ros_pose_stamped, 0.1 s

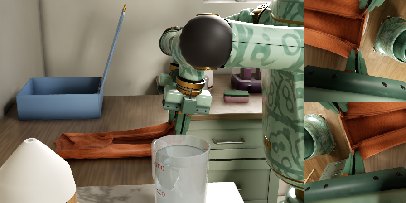R 399 -72 50, 16 7 -98, 99 0 16, 4. L 395 35 48, 15 -8 -99, -99 -1 -15, 4. Base. Camera 522 1036 460, -6 -95 -31, -100 6 0
right_pose: {position: {x: 0.3989, y: -0.0720, z: 0.0498}, orientation: {x: 0.703, y: 0.706, z: 0.083, w: 0.030}}
right_gripper: {position: 0.0036}
left_pose: {position: {x: 0.3949, y: 0.0354, z: 0.0484}, orientation: {x: -0.706, y: 0.703, z: -0.081, w: 0.027}}
left_gripper: {position: 0.0038}
base: {forward: 0.0000, left: 0.0000, turn_left: 0.000}

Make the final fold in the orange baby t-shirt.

right_pose: {position: {x: 0.3796, y: -0.0717, z: 0.0633}, orientation: {x: 0.703, y: 0.706, z: 0.076, w: 0.029}}
right_gripper: {position: 0.0000}
left_pose: {position: {x: 0.3745, y: 0.0356, z: 0.0630}, orientation: {x: -0.706, y: 0.703, z: -0.079, w: 0.026}}
left_gripper: {position: 0.0000}
